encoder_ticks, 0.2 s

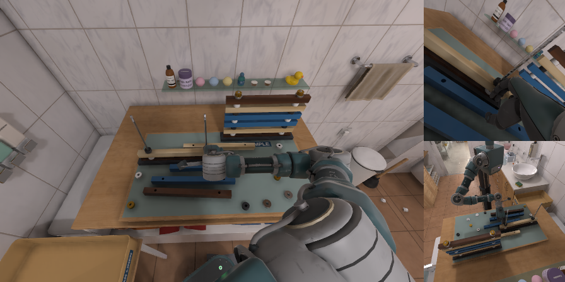R joints 23 58 -54 127 6 -88 90, 448 -237 927, 12 -7 -99, 85 -50 14, 32, tips 15 23 125, 24 71 126, 6 70 125, -10 40 66, -22 39 60. Torso joints 802. Base. Head -32 50. Camera 118 -46 1520, 55 -34 -76, -53 -85 0
2308,2709,1433,3493,2112,1045,3076,32,15,23,125,24,71,126,6,70,125,-10,40,66,-22,39,60,802,0,0,2048,1684,2612

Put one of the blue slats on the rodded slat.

2289,2692,1420,3459,2079,1072,3088,32,16,23,125,24,71,126,6,70,125,-10,40,66,-21,40,59,802,0,0,2048,1684,2612
